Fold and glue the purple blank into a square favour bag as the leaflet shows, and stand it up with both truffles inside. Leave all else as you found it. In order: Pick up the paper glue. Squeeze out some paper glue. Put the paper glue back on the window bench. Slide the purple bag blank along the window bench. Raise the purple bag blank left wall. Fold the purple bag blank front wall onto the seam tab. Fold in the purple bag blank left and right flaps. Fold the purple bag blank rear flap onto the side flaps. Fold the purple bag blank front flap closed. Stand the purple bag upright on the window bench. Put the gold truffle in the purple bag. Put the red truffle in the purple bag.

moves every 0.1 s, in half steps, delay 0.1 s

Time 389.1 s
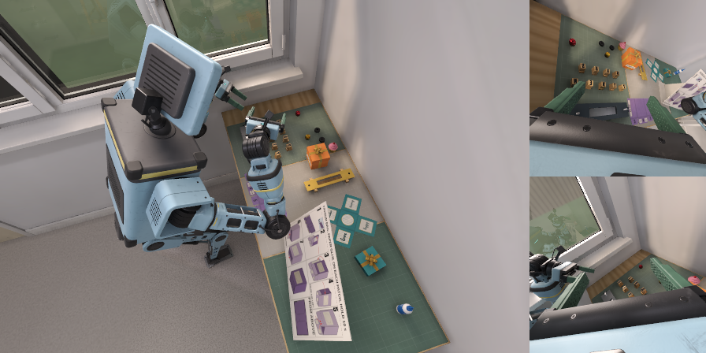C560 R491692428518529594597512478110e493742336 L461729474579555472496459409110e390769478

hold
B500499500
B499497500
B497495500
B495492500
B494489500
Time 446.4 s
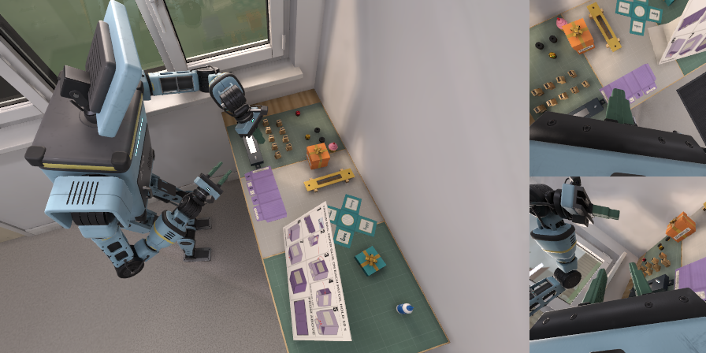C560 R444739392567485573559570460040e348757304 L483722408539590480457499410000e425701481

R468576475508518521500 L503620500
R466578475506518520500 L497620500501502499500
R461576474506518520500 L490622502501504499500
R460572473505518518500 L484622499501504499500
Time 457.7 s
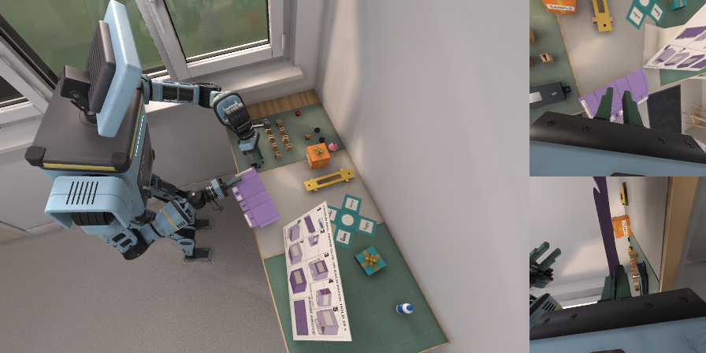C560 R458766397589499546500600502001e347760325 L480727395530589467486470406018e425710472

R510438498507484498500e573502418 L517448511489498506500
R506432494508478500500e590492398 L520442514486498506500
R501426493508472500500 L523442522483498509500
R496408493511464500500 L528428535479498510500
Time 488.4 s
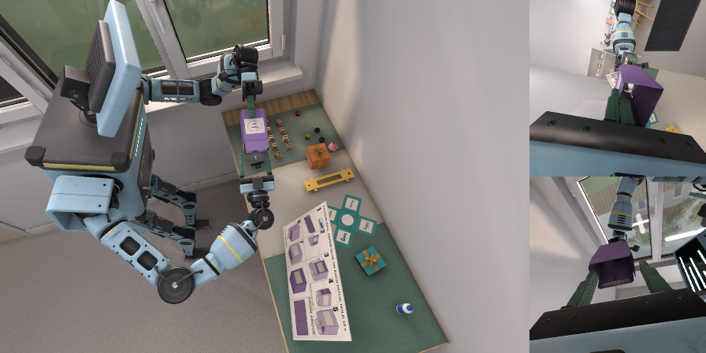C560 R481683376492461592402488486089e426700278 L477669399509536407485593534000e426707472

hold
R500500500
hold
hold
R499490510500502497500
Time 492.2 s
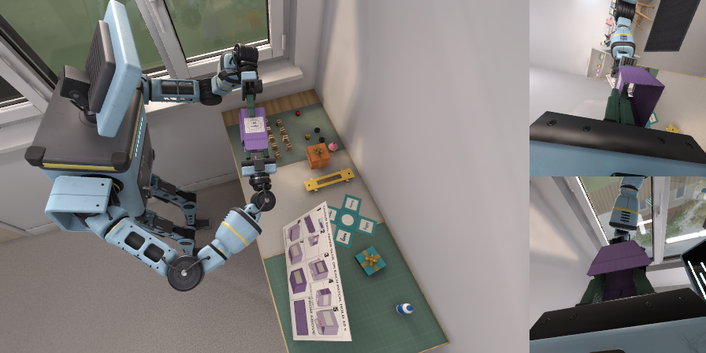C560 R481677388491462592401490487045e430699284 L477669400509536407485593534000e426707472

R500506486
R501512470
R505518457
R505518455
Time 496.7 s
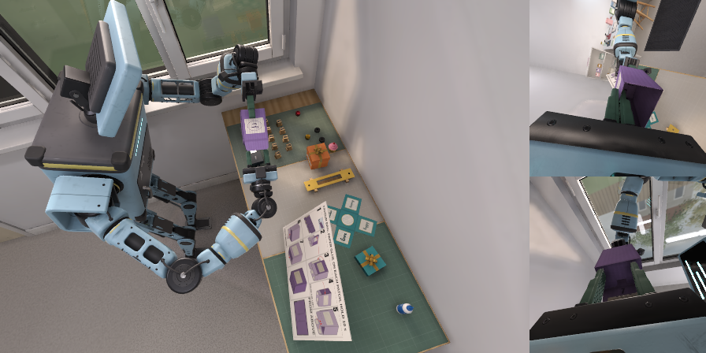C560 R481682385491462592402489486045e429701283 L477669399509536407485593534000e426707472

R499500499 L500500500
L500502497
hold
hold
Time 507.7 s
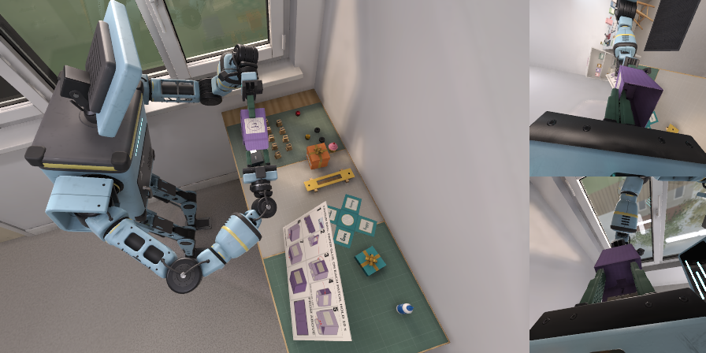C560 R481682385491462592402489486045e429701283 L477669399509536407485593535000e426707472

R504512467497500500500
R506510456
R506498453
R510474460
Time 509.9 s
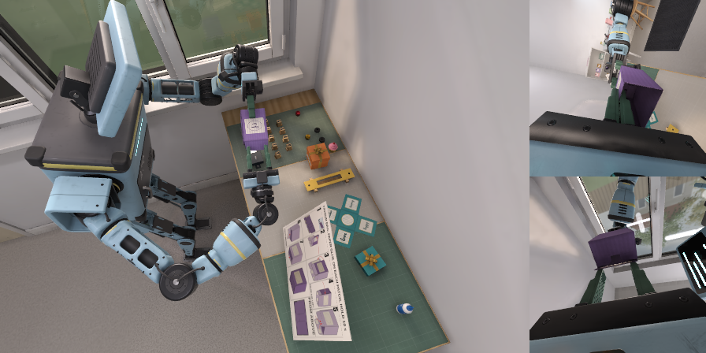C560 R482675377491462592402489486045e427698279 L477669399509536407485593535000e426707472

R496508518
R496504516
R497502514
R497500511
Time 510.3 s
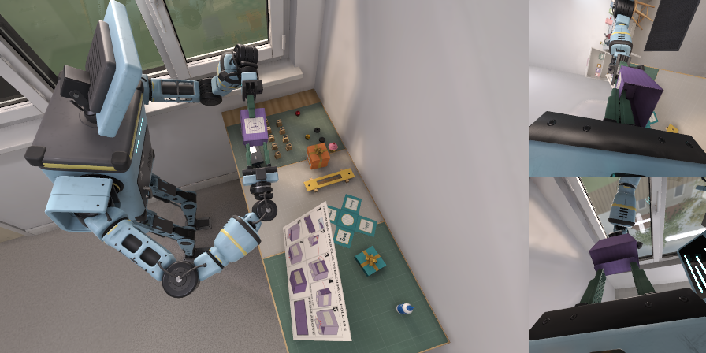C560 R482677381491462592402489486045e428699280 L477669399509536407485593535000e426707472

R499498507
hold
hold
hold
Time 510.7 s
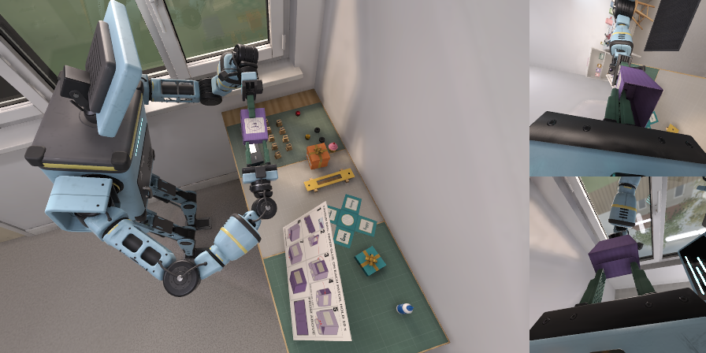C560 R481676382491462592402489486045e428699281 L477669399509536407485593534000e426707472

hold
R500500503
R499498507
R499496510
R497496511
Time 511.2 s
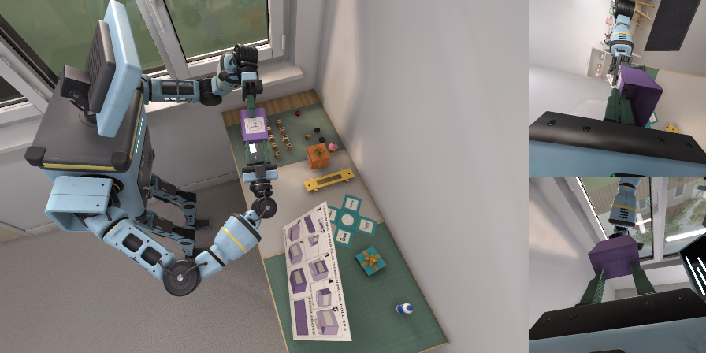C560 R482676383491462592402489486045e429699281 L477669399509536407485593534000e426707472

R499500499 L500500500
L500502497
hold
hold
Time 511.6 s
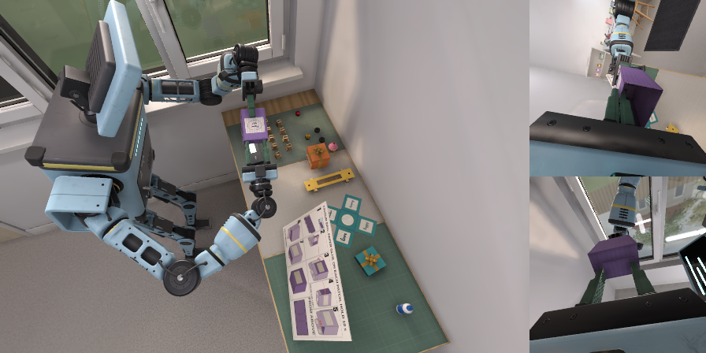C560 R481676382491462592402489486045e428699281 L477669399509536407485593534000e426707472

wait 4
R501500501
hold
hold
hold
B504498496
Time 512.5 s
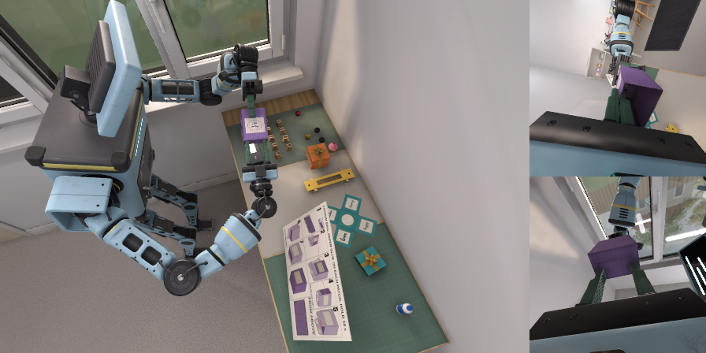C560 R482676382491462592402489486045e429699281 L477669399509536407485593534000e426707472

B514492485
B528484471
B539477461
B543474457
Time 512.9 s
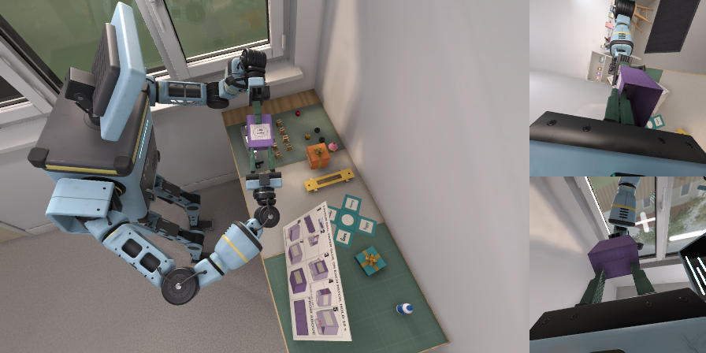C560 R491676367498462592401489494045e431699270 L488669385502536407488593535000e443707461

B539477460
B529483470
B515491485
hold
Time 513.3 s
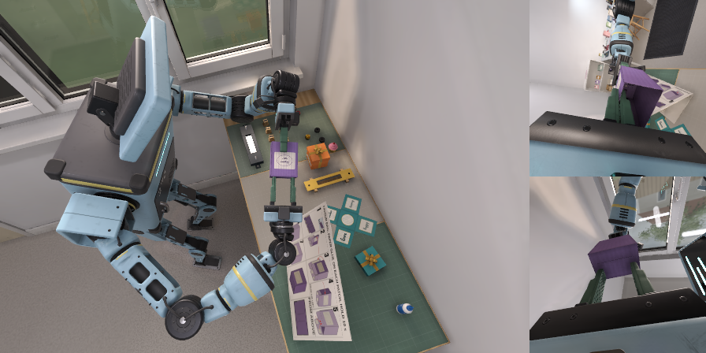C560 R504677346507462592401489503045e434699256 L502669363493536407491593537000e463707444

hold
hold
hold
hold
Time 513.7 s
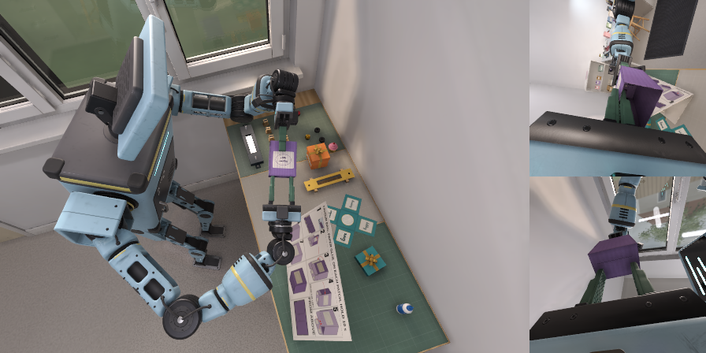C560 R502676348506462592401489502045e433699256 L501669365494536407491593536000e462707445

hold
hold
hold
hold
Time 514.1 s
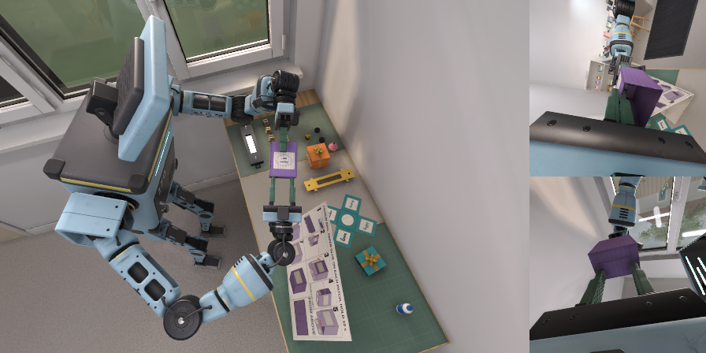C560 R502676347506462592401489502045e433699256 L501669365494536407491593536000e463707445

hold
hold
hold
hold
L500500500
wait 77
R500506486
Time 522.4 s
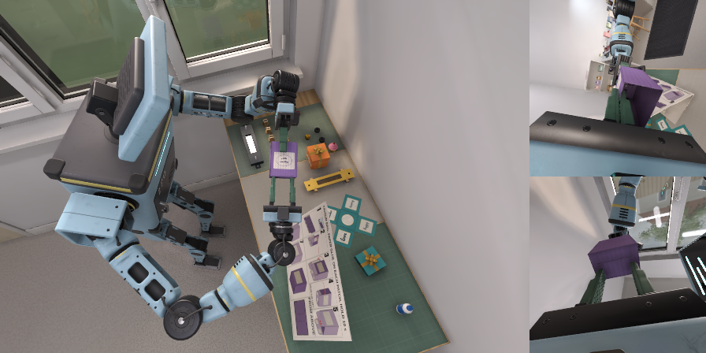C560 R502676347506462592401489502045e434699256 L501669365494536407491593536000e463707445

R498512470
R498516462
R498516465
R499516466
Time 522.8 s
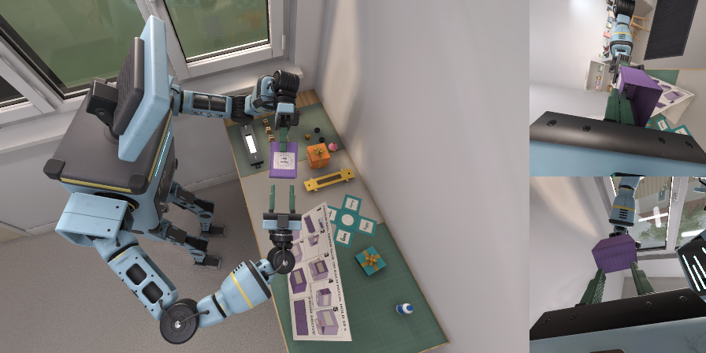C560 R502679340507462592401489503045e430699253 L501669365494536407491593536000e463707445

R497514469
R498508479
hold
hold
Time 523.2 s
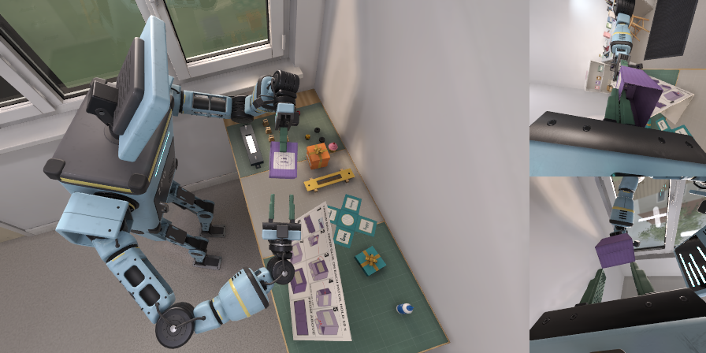C560 R502681335507462592401489503045e429700252 L501669365494536407491593536000e463707445

hold
hold
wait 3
R493510485486492483500 L509538517512480514500
R484520471471484467500 L515574534525460526500
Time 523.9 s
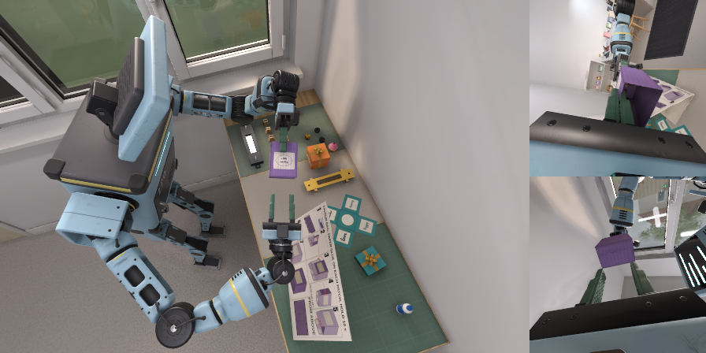C560 R501681335505463593400491502045e429698252 L501670365495537407489592537000e462708447

R480520472462480458500 L515588542528454532500
R478516482459478456500 L515588542528456532500
R481514485459478453500 L515590542529456533500e484520531
R484514485459478453500 L514588544528454532500e486516523
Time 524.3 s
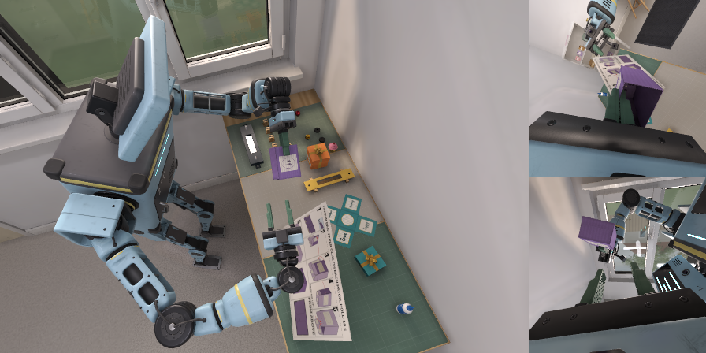C560 R497685330484493598403521486045e433689253 L505689374514557419455576546000e458713457

R484514485459478453500 L514588544529454531500
R484514485459478453500 L511586544529454531500
R487514482458478454500 L508588544529454533500
R488512480458478454500 L508586544529454533500
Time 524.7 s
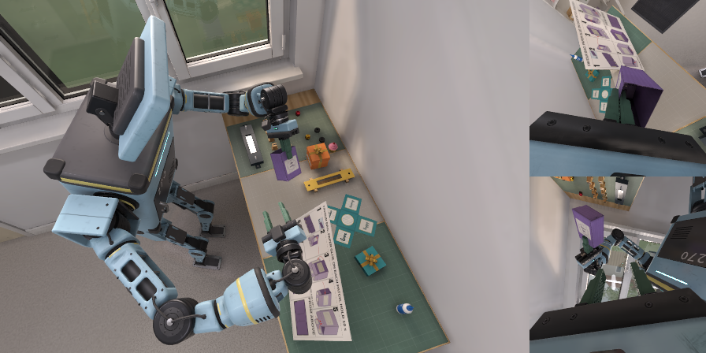C560 R493688327473531591420545461045e436679255 L507708383523577440424552538000e456715461

R488512480459478453500 L509584545528456532500
R490512479459476453500 L507584545528456532500e500494508
R492510479459478453500e490452496 L505584544528454532500e505482513
R492508479461478454500 L505584544529454531500e509476508
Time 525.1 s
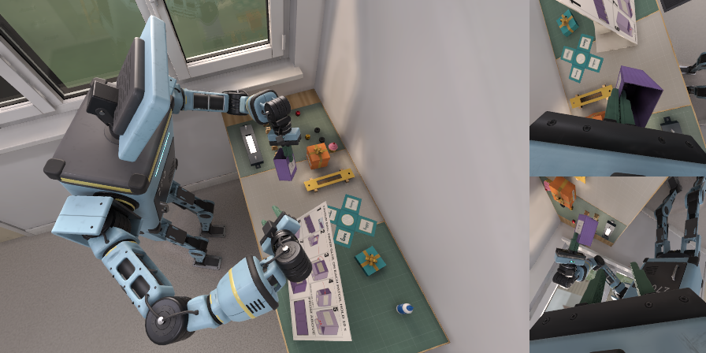C560 R491691323477567571446552434045e434669254 L509727393517592465405524517000e456714463

R494506477459478453500 L504586545530454532500e511476503
R497508477459478453500 L502588544528456532500e510488490
R497504477459478453500 L502586538522462526500e504506482
R497502477461478454500 L501582528519470521500e500518477
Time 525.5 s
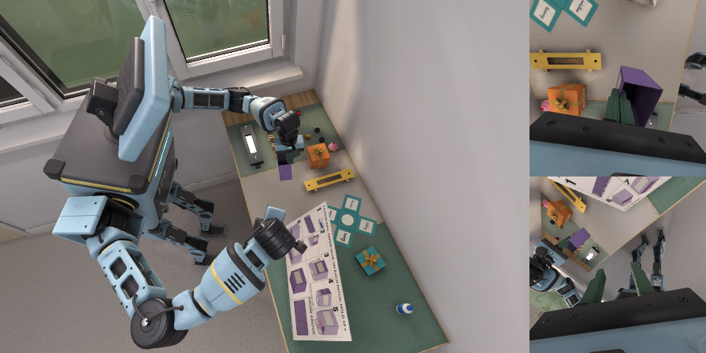C560 R489693318496590543475541412045e430662252 L510746403502599490401501486000e457712461

R495502479461478454500 L499572516513482512500
R498500479459478453500 L500558506
R497496480459478453500 L500544500
R497496483464480457500 L501532501500500500500
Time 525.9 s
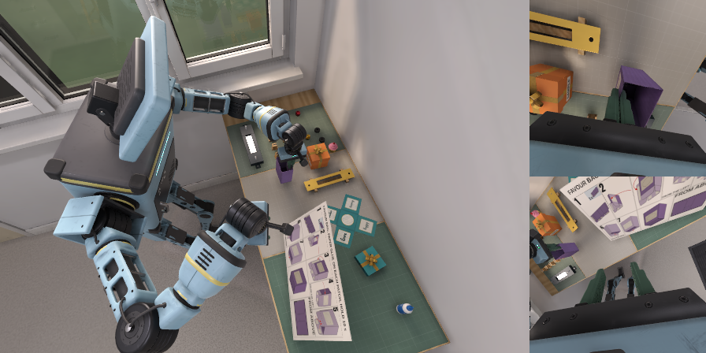C560 R488693314524596515501515401045e426658249 L510761406495600497403494475000e456716459

R500496489478488474500 L500518500
R501498496493496490500
hold
hold
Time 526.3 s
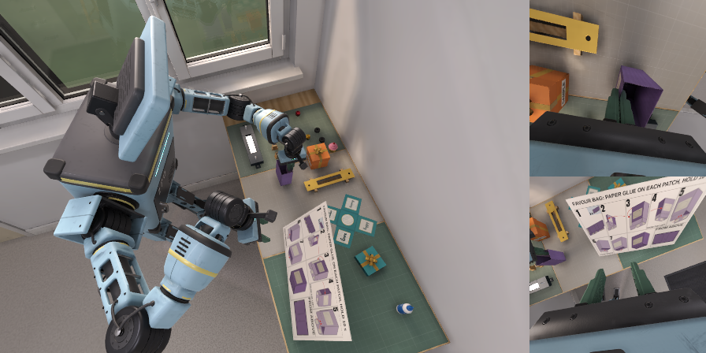C560 R488693312539592504510500400045e424657248 L510765405495600497403494475000e456717458

hold
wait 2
L500502500
L500506500
L500512500
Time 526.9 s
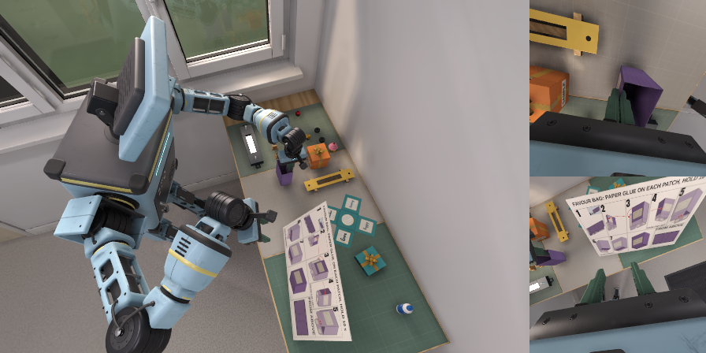C560 R488693312539592504509500400045e424657248 L510765406495600497403494475000e456717458

L500512500
L500512500
L500510500
L500500500
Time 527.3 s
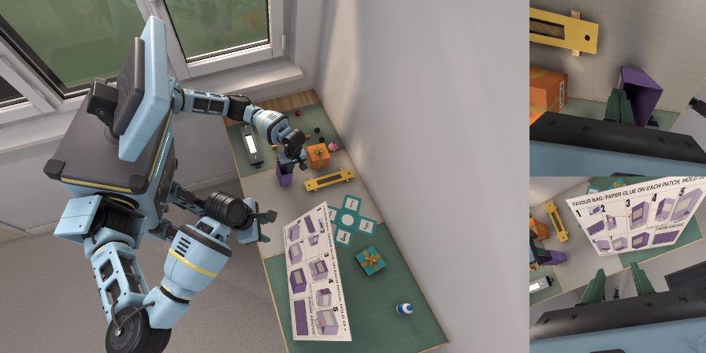C560 R488693312539592504509500400045e424657248 L510767406495600498403494475000e456717458

hold
hold
hold
hold
hold
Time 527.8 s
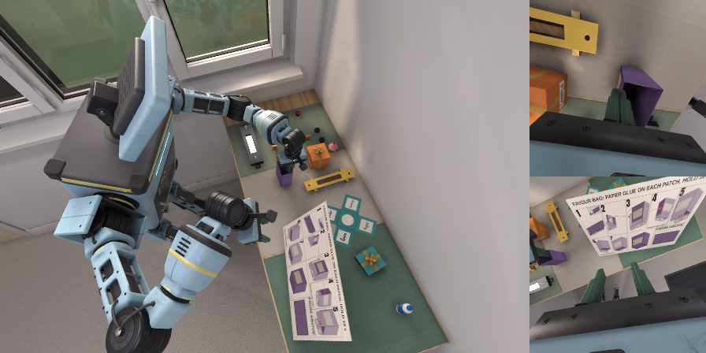C560 R488693312539592504509500400045e424657248 L510767406495600498403494475000e456717458

L500500500500500500516
hold
hold
hold
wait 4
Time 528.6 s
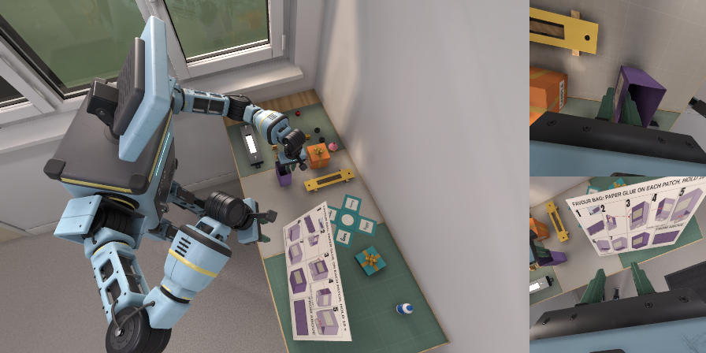C560 R488693312539592504509500400045e424657248 L510767406495600497403494475016e456717458

L500494500
L501474501
L503452503
L503444503
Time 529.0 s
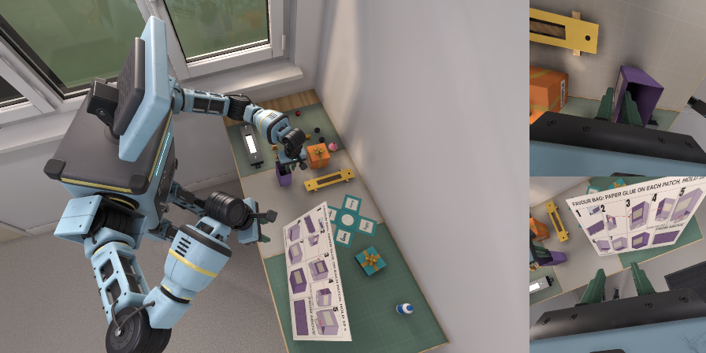C560 R488693312539592504509500400045e424657248 L510763406495600497403494475016e456715459

L503448500
L501470499
hold
hold
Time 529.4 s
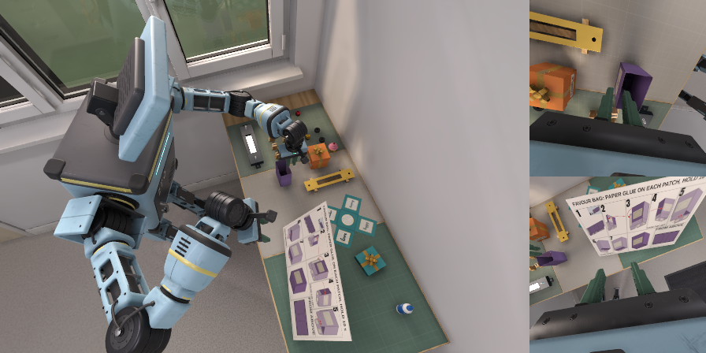C560 R488693312539592504509500400045e424657248 L511754406495600498403494475016e458712459

hold
L500500500
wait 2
L506468528498484496531e499478533
L513438559497468492500e496454565
L517442589495454487500e483456584
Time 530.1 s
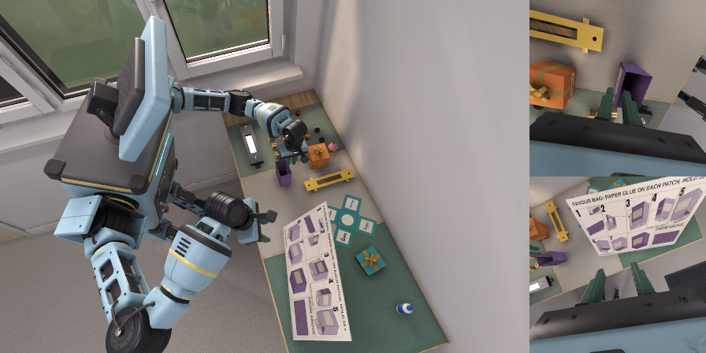C560 R488693312539592504509500400045e424657248 L512750410497600497406496467029e458707466

L519470604494444486500
L524480614494438486500
L524482611494438486500
L522492601495436485500
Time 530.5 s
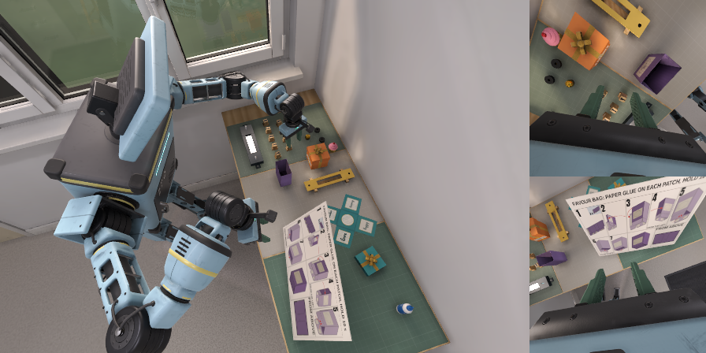C560 R488693312539592504509500400045e424657248 L517742433510599494428503431047e450704483

L522504587495436485500
L521516570494436483500
L518528553495436485500
L518538542495436485500
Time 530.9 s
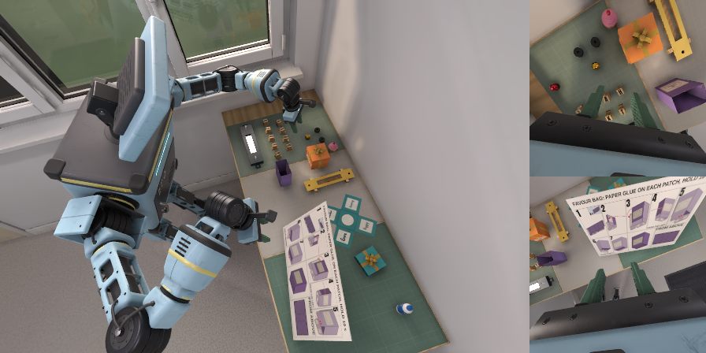C560 R488693312539592504509500400045e424657248 L521744450523597497469505405047e443706491

L519546532497436483500
L519556529497436483500
L522566529495440485500
L529578525497458489500
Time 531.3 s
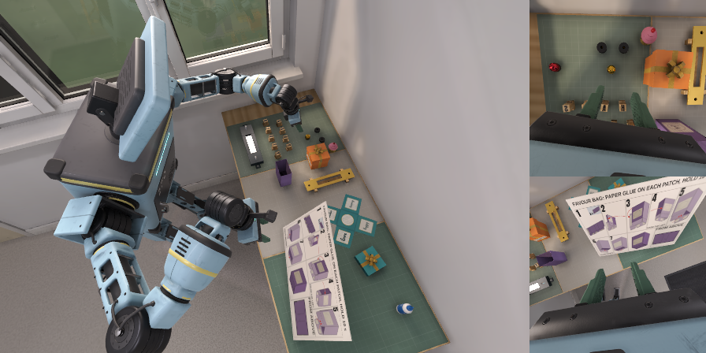C560 R488693312539592504509500400045e424657248 L526755458533594508518502402047e440712490

L530582518497478494500
L519554510500492497500
hold
hold
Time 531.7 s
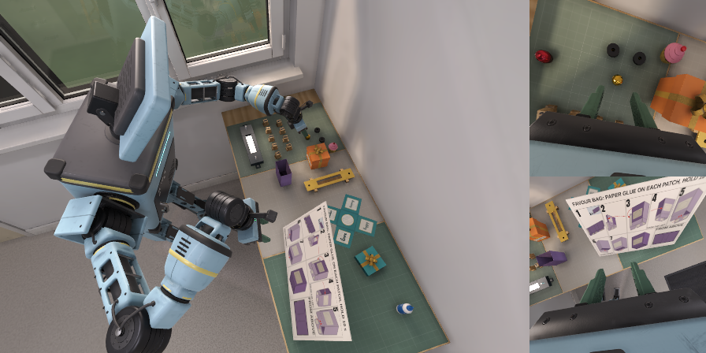C560 R488693312539592504509500400045e424657248 L531769461536593512533500406047e441717486

hold
L510528504
L523554508
L521558507
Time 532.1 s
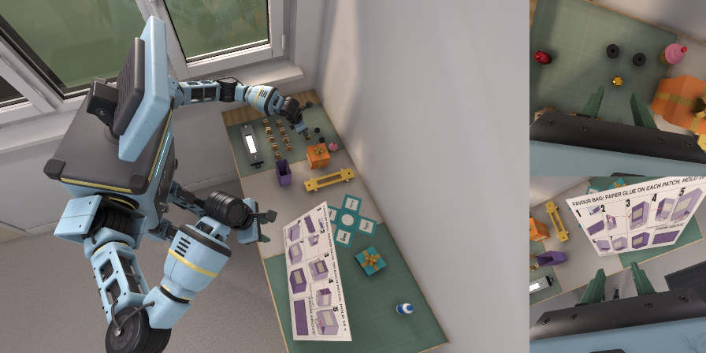C560 R488693312539592504509500400045e424657248 L532773461536593512533500406047e442718483

L517544505
L511534505
L510526504
L506514503
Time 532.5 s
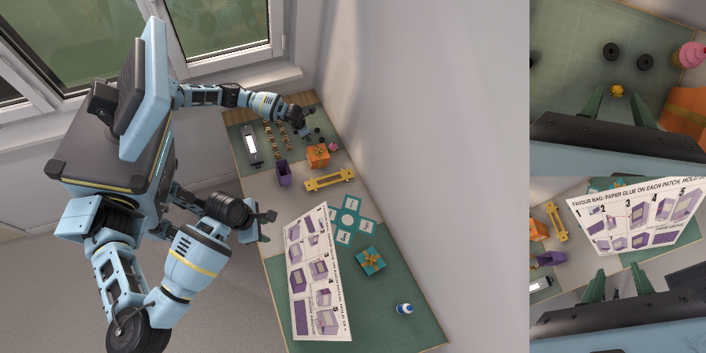C560 R488693312539592504509500400045e424657248 L536782463536593512533500406047e444720479

hold
hold
hold
L500500500500500500497
L500500500500500500496
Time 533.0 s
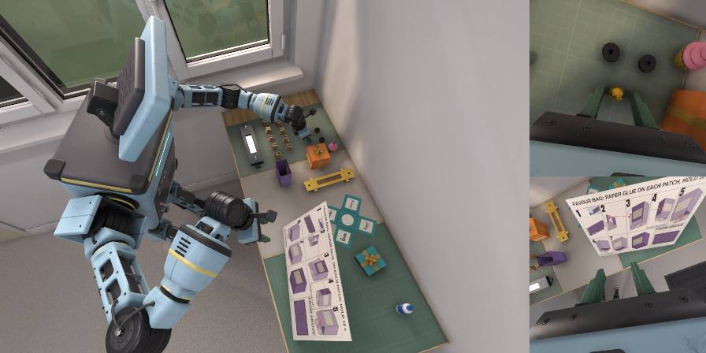C560 R488693312539592504509500400045e424657248 L536783463536593512533500405046e444720479

hold
L500500500500500500497
hold
L500500500500500500497
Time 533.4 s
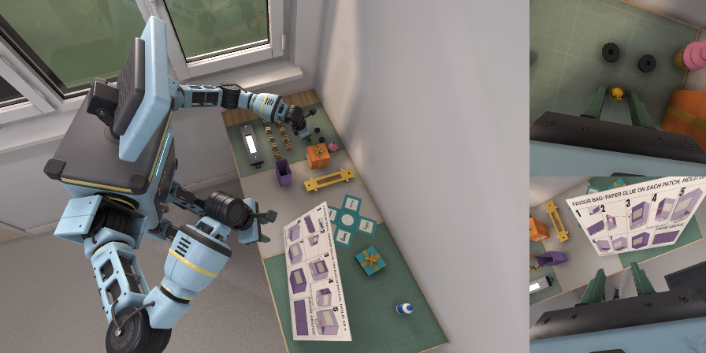C560 R488693312539592504509500400045e424657248 L536783463536593512533500405040e444720479

hold
L500500500500500500497
hold
L500500500500500500497
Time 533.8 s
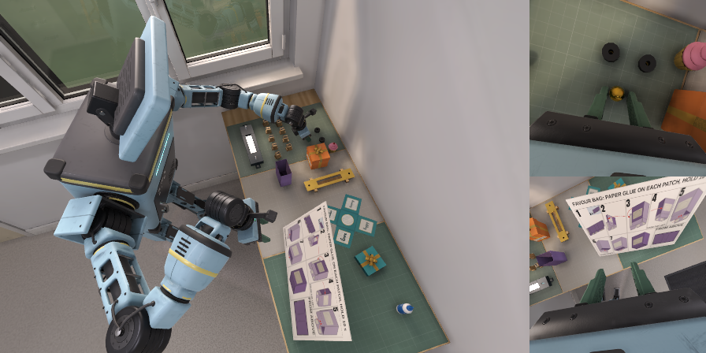C560 R488693312539592504509500400045e424657248 L536783463536593512533500405034e444720479

hold
L500500500500500500497
hold
L500500500500500500497
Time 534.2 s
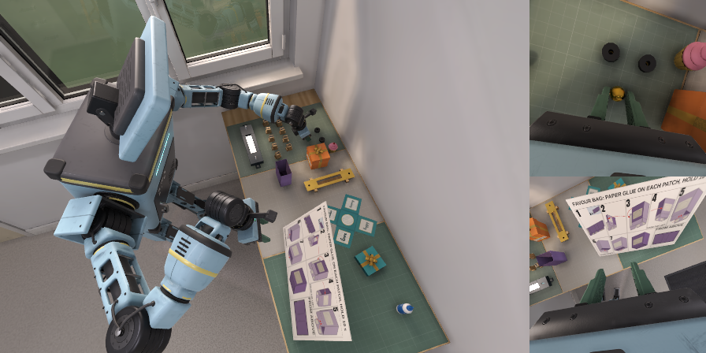C560 R488693312539592504509500400045e424657248 L536783463536593512533500405028e444720479

hold
L500500500500500500497
hold
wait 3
L489466495
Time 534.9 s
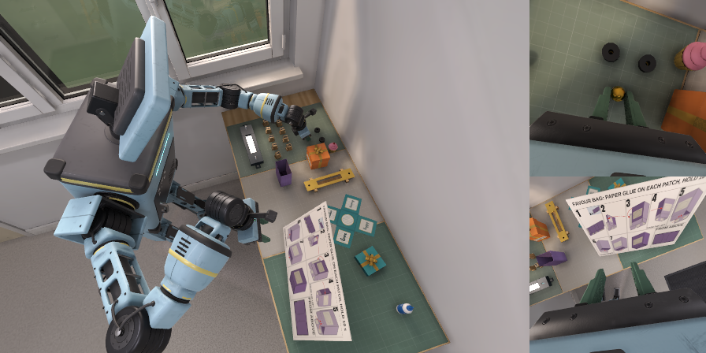C560 R488693312539592504509500400045e424657248 L536783463536593512533500405025e444720479

L473430488499500501500
L454412478497500503500
L438408466497500506500
L425414453497502509500
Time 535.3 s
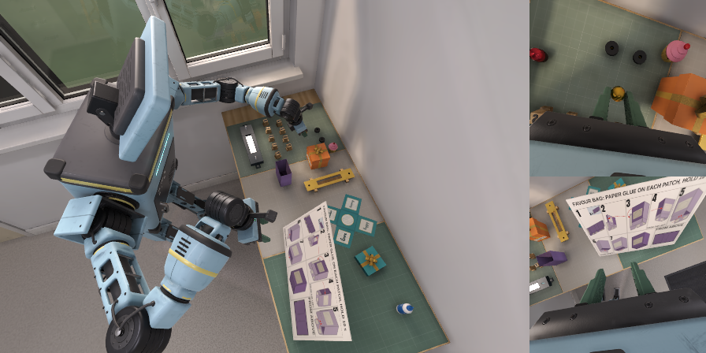C560 R488693312539592504509500400045e424657248 L527766458534593511533499405025e440716488

L420424442497502511500
L421438427496502516500
L430448411495502520500
L447464394492504523500
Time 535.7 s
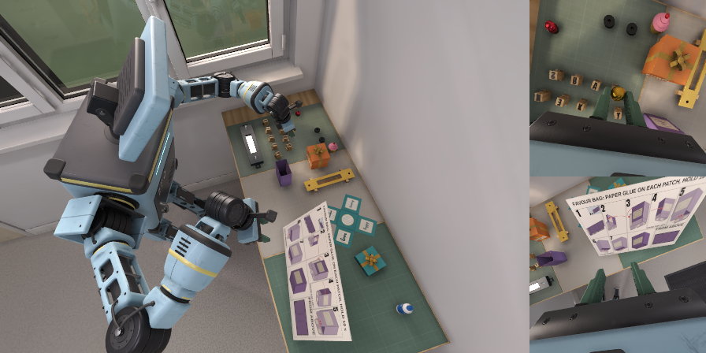C560 R488693312539592504509500400045e424657248 L510752443524597508531500405025e440714489

L466478382493504524500e555488439
L479490372492504526500e568464435
L486496376493504524500e565460429
L489512390493504521500e548486424
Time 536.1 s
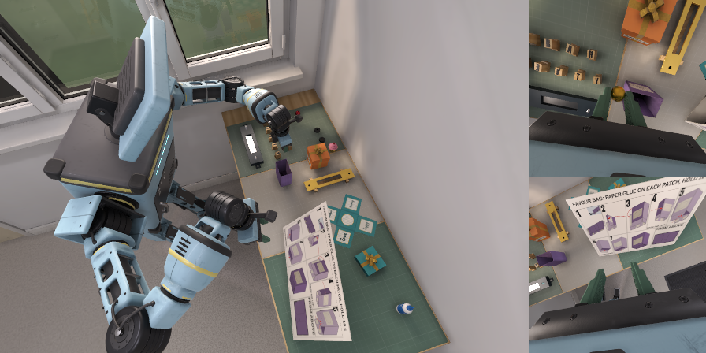C560 R488693312539592504509500400045e424657248 L504749417507600503528501404025e453709474

L493520412495502517500
L495518451496502510500
L498506484
hold
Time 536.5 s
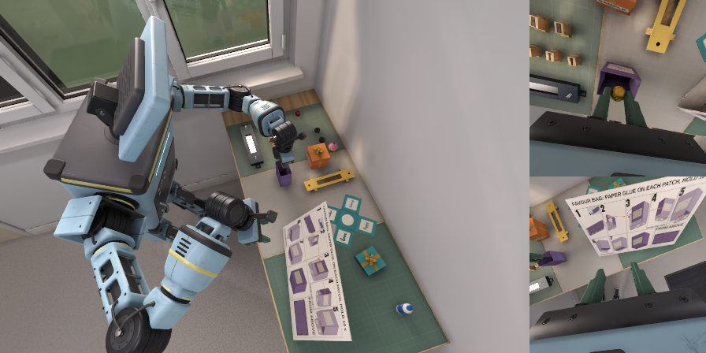C560 R488693312539592504509500400045e424657248 L503752405498600501526501404025e457710465

hold
hold
hold
hold
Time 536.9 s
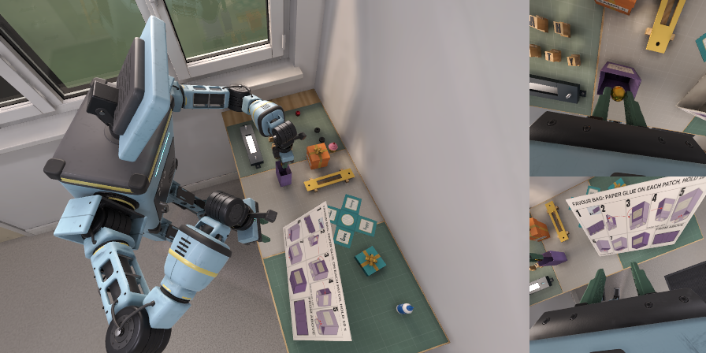C560 R488693312539592504509500400045e424657248 L503752405499600500526500404025e457710465

L500500500
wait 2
L497532503499498499500
L496564504
L496578504497498500500
